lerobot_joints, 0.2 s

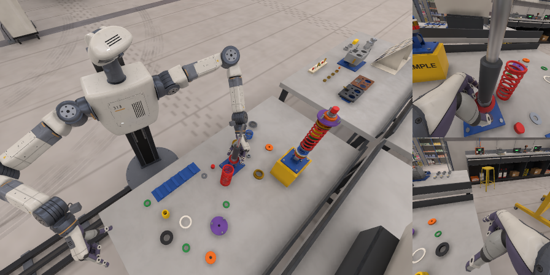R joints 55 69 -55 111 61 -49 76, 594 -272 196, 20 57 -80, 94 -34 0, 72, tips 15 -12 123, 15 106 124, 6 43 74, -10 40 66, -21 39 60. L joints -22 106 -20 108 47 9 94, 478 398 86, 16 -62 -77, -97 -24 -1, 44, tips 15 -6 125, 15 -88 125, 6 -43 75, -10 -41 66, -21 -39 60. Torso joints 597. Base. Camera 852 -33 987, -51 32 -80, 51 86 3
{"right_j1.pos": 55.3, "right_j2.pos": 69.3, "right_j3.pos": -54.6, "right_j4.pos": 111.1, "right_j5.pos": 60.9, "right_j6.pos": -49.1, "right_j7.pos": 76.4, "right_grip.pos": 75, "right_thumb_x.pos": 15.2, "right_thumb_y.pos": -12.3, "right_thumb_z.pos": 123.0, "right_index_x.pos": 15.4, "right_index_y.pos": 105.6, "right_index_z.pos": 123.8, "right_middle_x.pos": 5.9, "right_middle_y.pos": 43.4, "right_middle_z.pos": 74.4, "right_ring_x.pos": -9.8, "right_ring_y.pos": 40.3, "right_ring_z.pos": 65.9, "right_little_x.pos": -21.4, "right_little_y.pos": 39.2, "right_little_z.pos": 59.9, "left_j1.pos": -21.8, "left_j2.pos": 105.6, "left_j3.pos": -20.2, "left_j4.pos": 108.3, "left_j5.pos": 47.3, "left_j6.pos": 9.5, "left_j7.pos": 93.5, "left_grip.pos": 46, "left_thumb_x.pos": 14.5, "left_thumb_y.pos": -6.0, "left_thumb_z.pos": 124.8, "left_index_x.pos": 14.7, "left_index_y.pos": -87.6, "left_index_z.pos": 125.3, "left_middle_x.pos": 6.1, "left_middle_y.pos": -43.3, "left_middle_z.pos": 74.5, "left_ring_x.pos": -9.9, "left_ring_y.pos": -40.6, "left_ring_z.pos": 65.9, "left_little_x.pos": -21.0, "left_little_y.pos": -38.9, "left_little_z.pos": 59.8, "t1.pos": 597.2, "forward.pos": 0.0, "left.pos": 0.0, "turn_left.pos": 0.0}

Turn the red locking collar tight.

{"right_j1.pos": 55.3, "right_j2.pos": 69.2, "right_j3.pos": -54.6, "right_j4.pos": 111.1, "right_j5.pos": 60.9, "right_j6.pos": -49.1, "right_j7.pos": 76.4, "right_grip.pos": 75, "right_thumb_x.pos": 14.9, "right_thumb_y.pos": -12.0, "right_thumb_z.pos": 123.1, "right_index_x.pos": 15.6, "right_index_y.pos": 105.7, "right_index_z.pos": 124.2, "right_middle_x.pos": 6.1, "right_middle_y.pos": 43.7, "right_middle_z.pos": 73.9, "right_ring_x.pos": -9.9, "right_ring_y.pos": 40.3, "right_ring_z.pos": 65.8, "right_little_x.pos": -21.2, "right_little_y.pos": 39.2, "right_little_z.pos": 59.8, "left_j1.pos": -3.1, "left_j2.pos": 99.5, "left_j3.pos": -33.6, "left_j4.pos": 111.7, "left_j5.pos": 50.0, "left_j6.pos": -0.4, "left_j7.pos": 89.7, "left_grip.pos": 46, "left_thumb_x.pos": 14.5, "left_thumb_y.pos": -6.1, "left_thumb_z.pos": 124.8, "left_index_x.pos": 14.7, "left_index_y.pos": -87.3, "left_index_z.pos": 125.3, "left_middle_x.pos": 6.1, "left_middle_y.pos": -43.3, "left_middle_z.pos": 74.6, "left_ring_x.pos": -9.9, "left_ring_y.pos": -40.6, "left_ring_z.pos": 65.4, "left_little_x.pos": -20.8, "left_little_y.pos": -39.3, "left_little_z.pos": 59.5, "t1.pos": 597.2, "forward.pos": 0.0, "left.pos": 0.0, "turn_left.pos": 0.0}
